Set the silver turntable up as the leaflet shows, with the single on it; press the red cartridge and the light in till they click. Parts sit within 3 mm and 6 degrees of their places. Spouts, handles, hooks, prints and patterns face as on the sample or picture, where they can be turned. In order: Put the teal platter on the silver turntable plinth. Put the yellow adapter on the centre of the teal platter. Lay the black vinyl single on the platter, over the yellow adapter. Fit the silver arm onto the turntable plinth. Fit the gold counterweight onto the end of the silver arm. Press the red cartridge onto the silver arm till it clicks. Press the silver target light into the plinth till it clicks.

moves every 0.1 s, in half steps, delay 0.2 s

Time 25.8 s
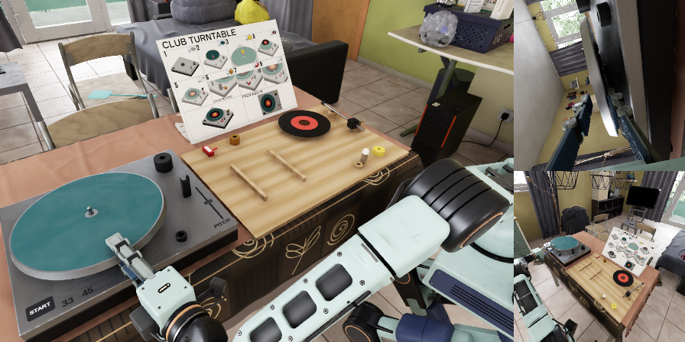C539 R443621339428508569506600494028e563572325

R519502481486500486500
R522500480490500488500
R525496477491500490500
R525492477491500490500
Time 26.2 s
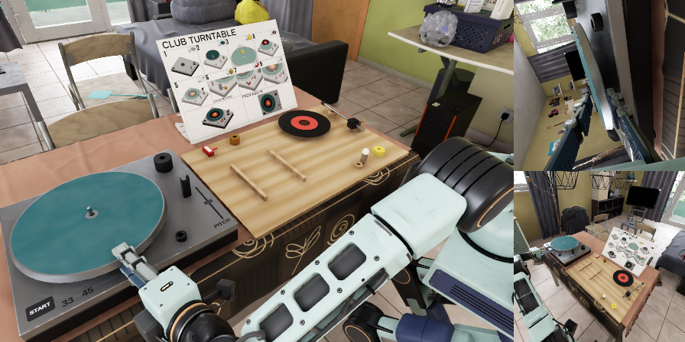C539 R447622335430524568517597483028e565565327

R514494484494500494500
R504500495
hold
R499500502
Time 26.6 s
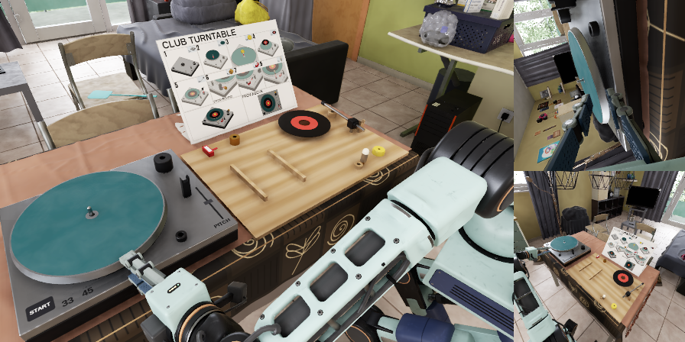C539 R452620330432532566523595478028e567560327

hold
hold
hold
R499502502
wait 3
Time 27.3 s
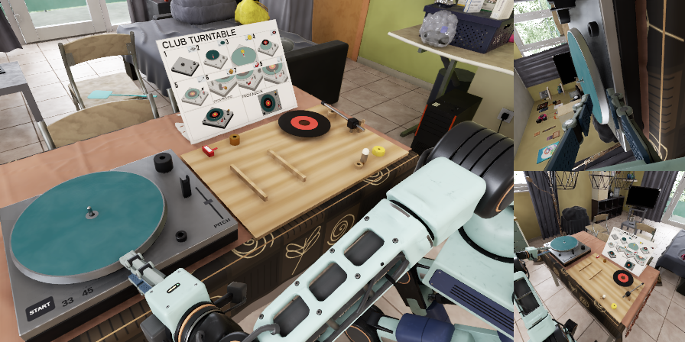C539 R452621331432533566523595477028e567561327

R508480490494500494500
R518460485487502489500
R536448494476506489500
R550458509467512492534
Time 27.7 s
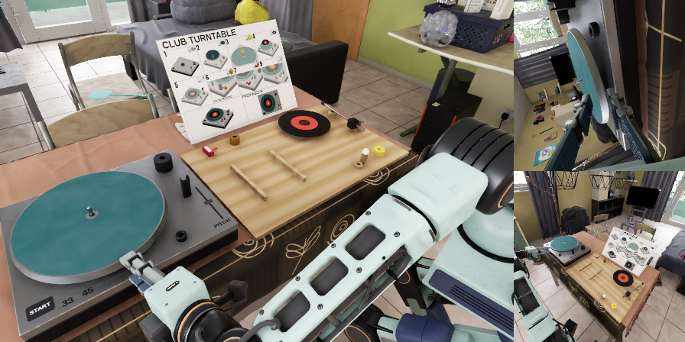C539 R454616329434538564527592473028e568557329

R560474534461522503500
R567496556457532512500
R567506567457536514500
R571504570459538515500
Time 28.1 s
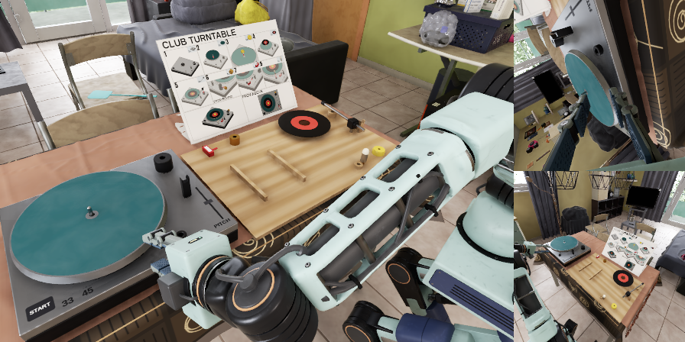C539 R464611334441553561522583449044e574546336

R567506567461540514500
R567506567461542514500
R564506565461542514500
R560506564464544512500
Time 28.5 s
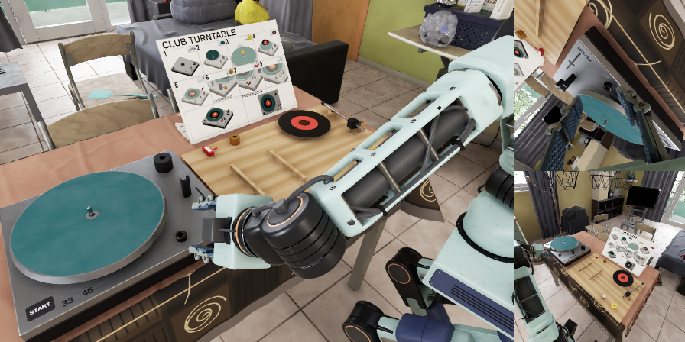C539 R479612349451565558494564423062e583533346

R558506563466546511500
R553504559469546510500
R550504562469548510500
R547504566471550511500
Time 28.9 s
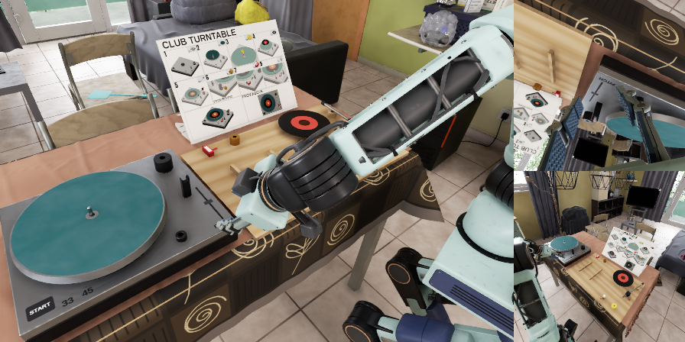C539 R492613362462576553462540416062e593525355

R542506566473550510500
R538506565474550508500
R540504567476552506500
R543504569478552507500
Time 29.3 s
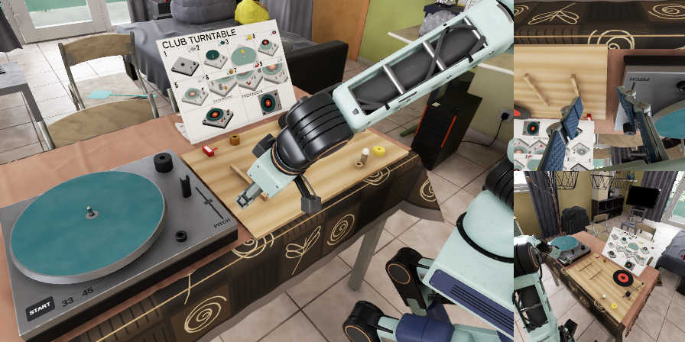C539 R502614376474584548430518431062e599521361

R548506573481554506500
R554504575483554505500
R560504575486554503500
R565504579486556503500
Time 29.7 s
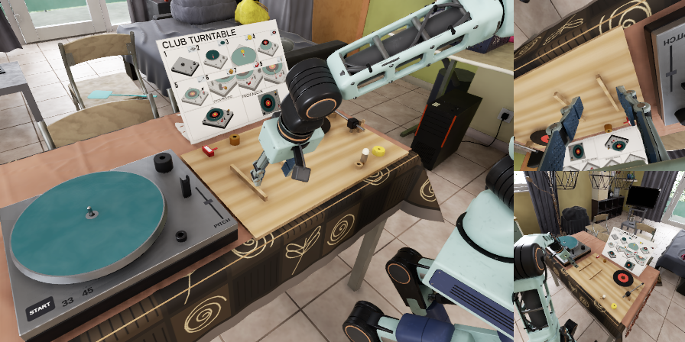C539 R512615392488590541408505462062e602519367

R570504578489556502500
R575504576491556501500
R579504571492554499500
R581504571494554500500
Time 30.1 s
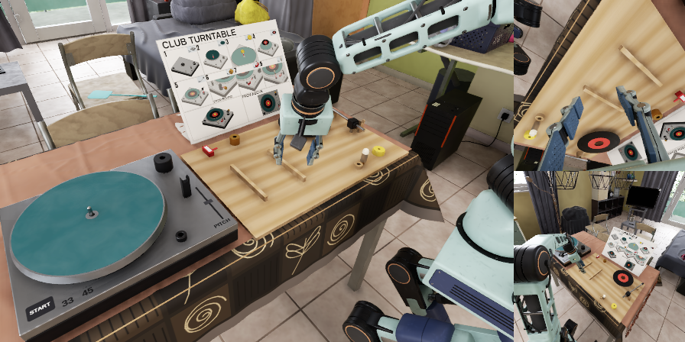C539 R527616409501594535400500503062e606518371

R583504566496552499500
R588504563499552497500
R592504558501552496500
R591504554502552494500
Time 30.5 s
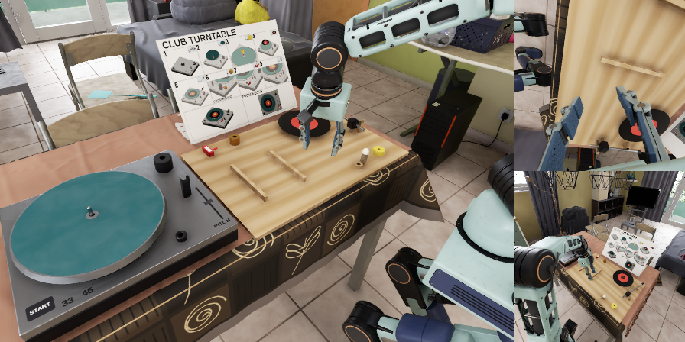C539 R547617425515595526412501547062e611516375

R594502551503552492500
R596504551505554493500
R590504551506554494500
R587506553507552492500
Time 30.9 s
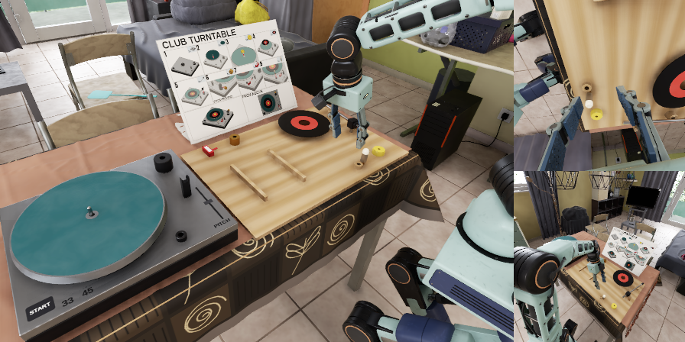C539 R568618437528594519438503578062e614516378

R579514552508546490500
R563524544507538492500
R545534529506522494500
R525536513503506497500
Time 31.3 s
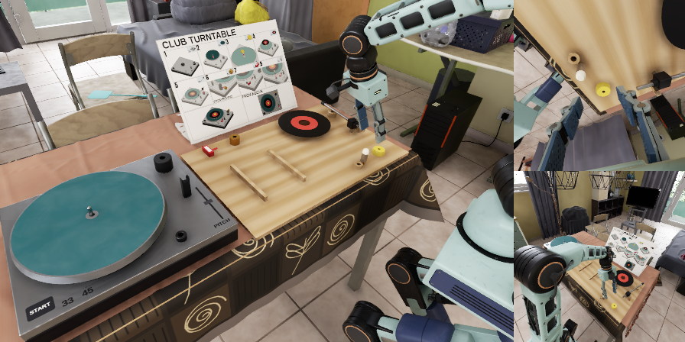C539 R585621448539591512469501595062e611517382

R509522503
R502508501
hold
R500500500500500500500
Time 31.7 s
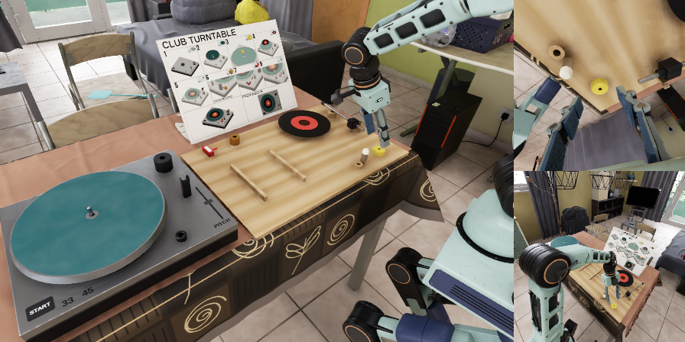C539 R588626450541591512472500596062e609518383

R502502501
R511516506
R520532509
R522540510
R521540507
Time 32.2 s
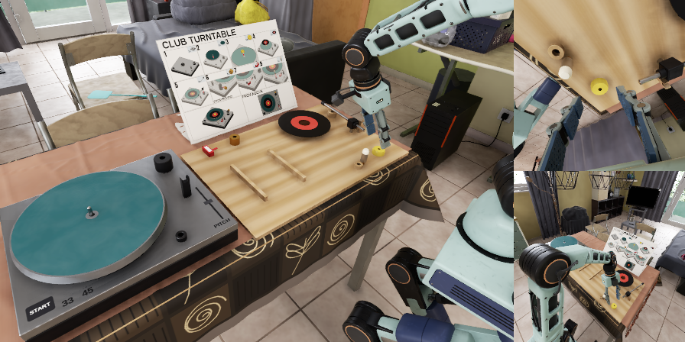C539 R589627450541591512472500596062e608518383

R515534505
R512524502
R506512500
hold
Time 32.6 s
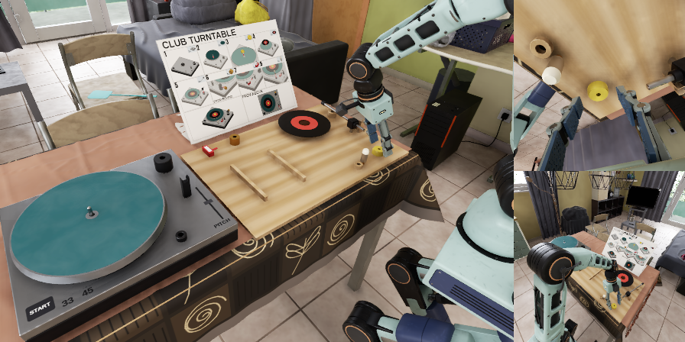C539 R593636452541591512472500596062e605520386

hold
R500500500500500500460
R500500500500500500460
R500500500500500500460
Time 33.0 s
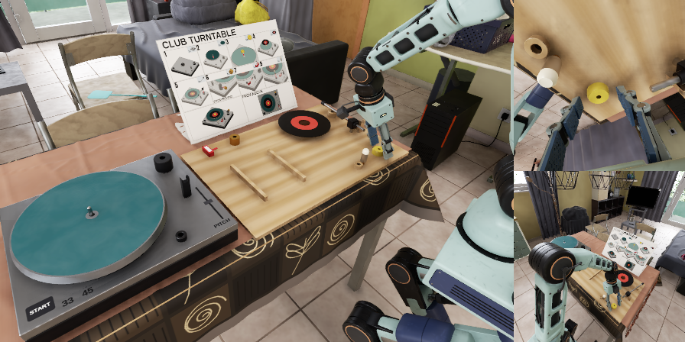C539 R594637452541591512472500596062e605520386

R500500500500500500460
R500500500500500500463
hold
hold
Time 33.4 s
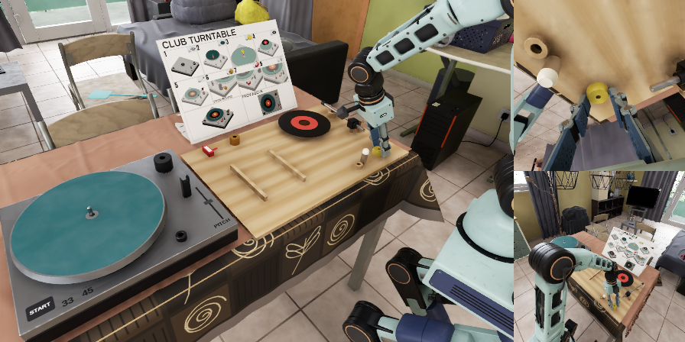C539 R594637452541591512472500596036e605520386

hold
R500478500
R500454500
R500426500
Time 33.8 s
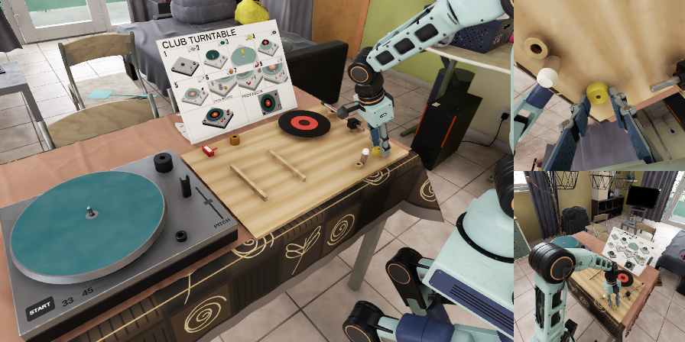C539 R594637452541591512472500596035e605520386

R499406502
R500394500
R500396500
R500416500
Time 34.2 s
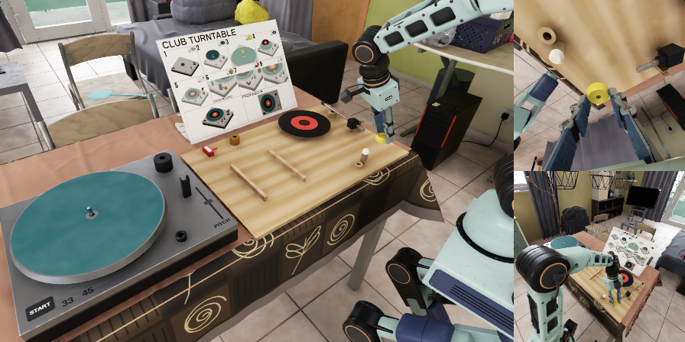C539 R594622452540591512472500596035e614517382

R500438500
R500470500
R500492500
hold
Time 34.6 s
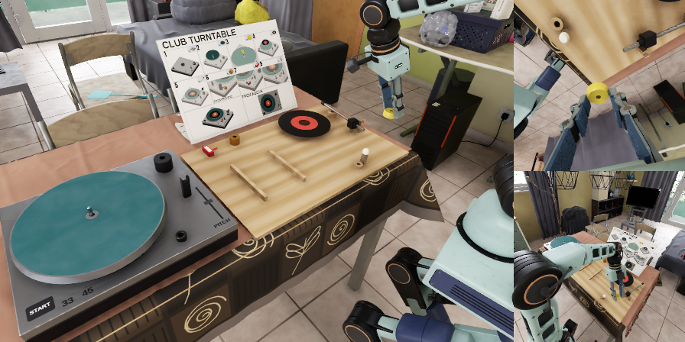C539 R594604452540591512472500596035e621515379

hold
hold
B501502500
B502507500
B503512500
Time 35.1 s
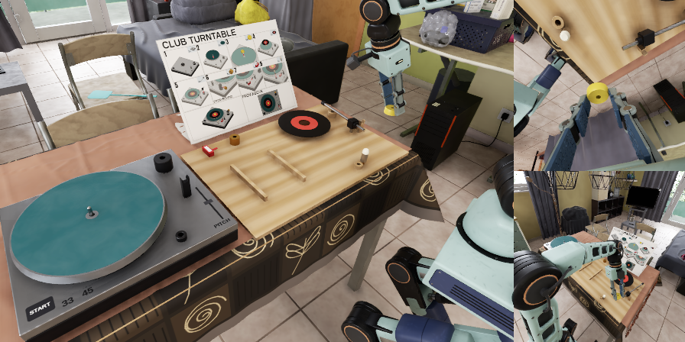C539 R594603452541591512472500596035e621515379

B504517500
B505521500
B506525501
B506528501
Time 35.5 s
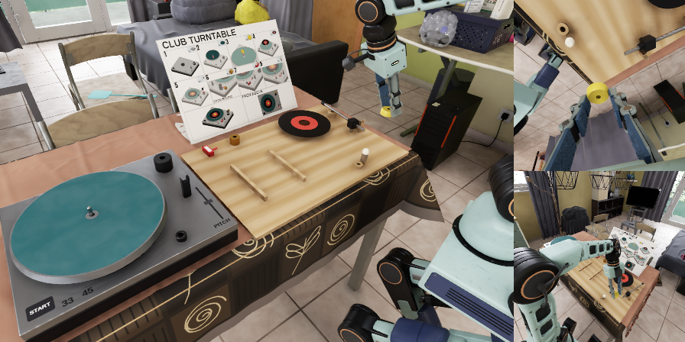C539 R590603449541591512472500596035e617515377

B507532500
B508534500
B509535501
B509536501
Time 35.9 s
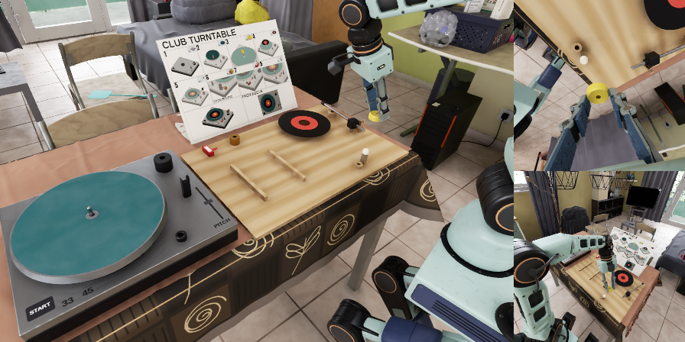C539 R578603441541591512472500596035e603515367

B509537500
B508537500
B508535501
B508534501
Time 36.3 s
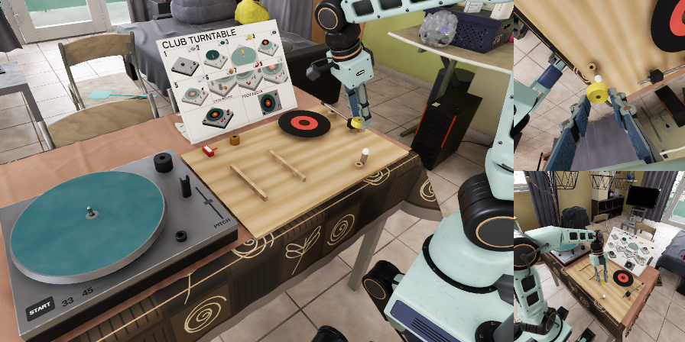C539 R566603433541591512471500596035e593515361

B508532500
B507529500
B506526500
B505522501
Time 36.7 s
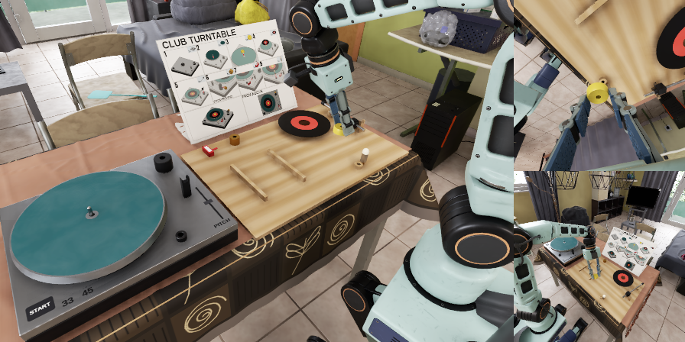C539 R553603425541591512471500596035e580515352

B504517501
B503513500
B502508500
hold
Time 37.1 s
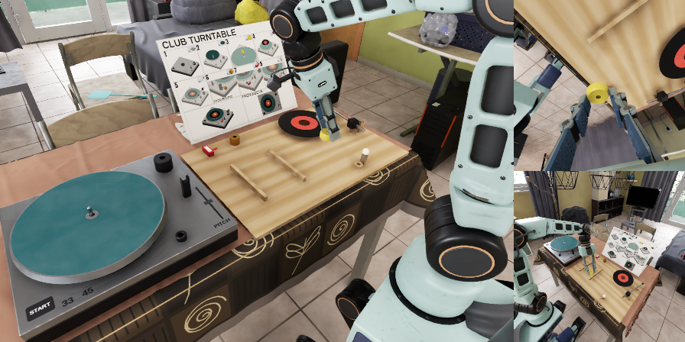C539 R544603419541591512471500596035e571515347

hold
hold
hold
hold
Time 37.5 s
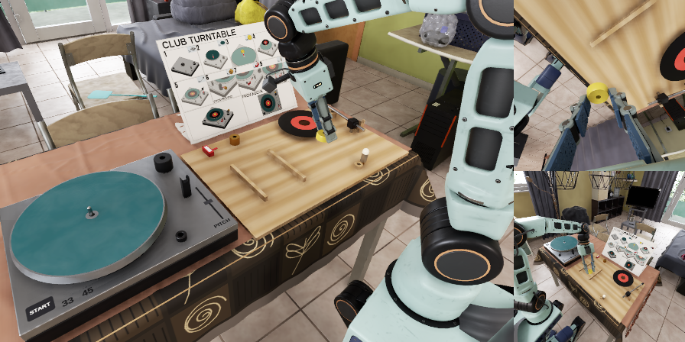C539 R542603418541591512471500596035e570515345

R479498493499492502500
R454496486497484503500
R430494475494476504500
R414494467494470506500
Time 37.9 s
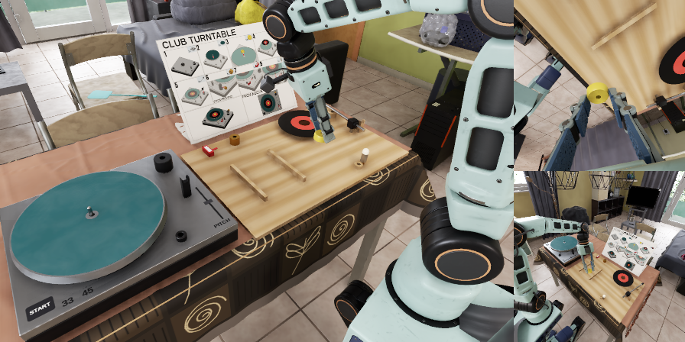C539 R539602417539591513467500594035e570515345

R407490463495466507500
R410492459495466507500
R411492458494464506500
R412492456495464507500
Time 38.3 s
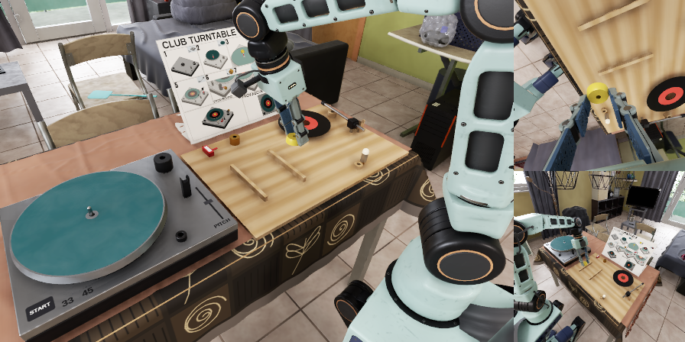C539 R521601410532593518447502585035e566515344

R411492458496464505500
R411490458498466506500
R409492459498464506500
R410490459498464506500
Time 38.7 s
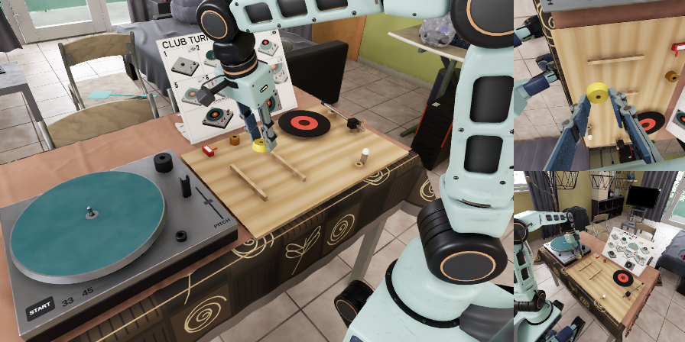C539 R502599400523595522426503567035e562516343

R410492461499466504500
R408492461501464503500
R408492461503464503500
R409490459503464503500
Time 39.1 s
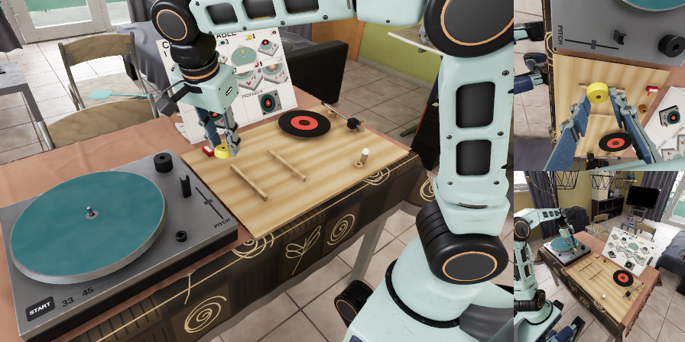C539 R482597391514595526411501545035e555518342

R410492459503464503500
R410492461503464503500
R410490461506464502500
R408490461506464502500
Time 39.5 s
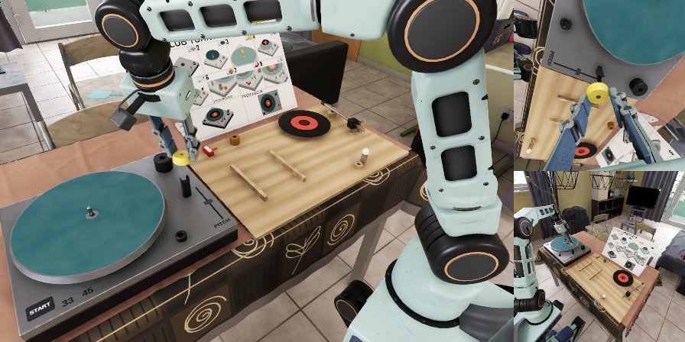C539 R462595382505595531402499519035e545522341

R408492461508466503500
R408492461508466503500
R410492459508466501500
R410492459508464501500
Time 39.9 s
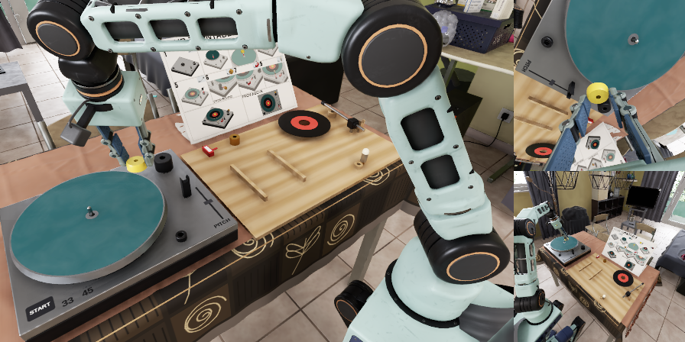C539 R442593374496593535400498493035e534528339

R417504464508468501500
R430518471508474501500
R459532483506484500500
R487538495
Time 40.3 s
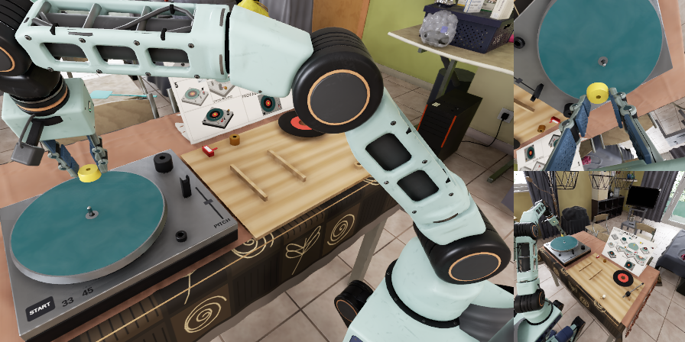C539 R423593365487591538405500468035e521538337

R499526502
hold
hold
hold
